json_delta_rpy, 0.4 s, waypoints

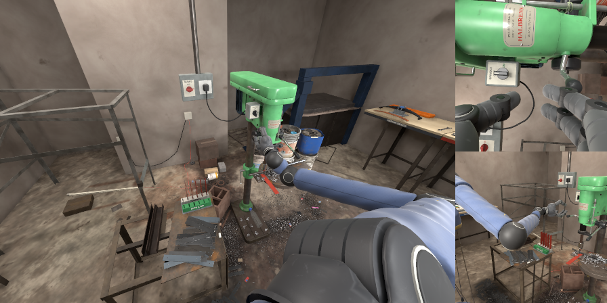R 624 -841 629, 78 -62 0, 0 0 -100, 30, tips 0 -27 176, 15 26 178, -15 26 178. Base. Head -45 32. Camera 115 -74 1084, 60 -60 -53, -71 -71 0

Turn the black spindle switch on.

{"arm": {"position": {"x": 34.3, "y": -34.0, "z": 63.8}, "grip": 0.19, "thumb": {"thumb_x": 0.0, "thumb_y": -0.1, "thumb_z": 0.0}, "index": {"index_x": 0.0, "index_y": -0.8, "index_z": -0.1}, "middle": {"middle_x": 0.0, "middle_y": -0.3, "middle_z": -0.1}}, "head": {"pan": 0.1, "tilt": 0.0}}
